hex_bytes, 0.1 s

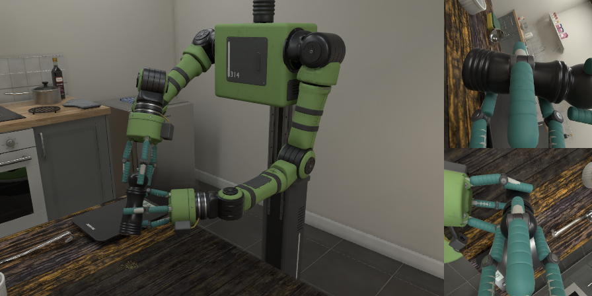R -190 323 775, -12 89 -43, -59 -41 -69, 46. L -208 390 753, -99 0 -14, 2 -99 -11, 62. Camera 509, 0 31 95, 100 0 0

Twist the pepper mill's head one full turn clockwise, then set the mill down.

7FF7FF8047F38047FF4948008008008008008007C9
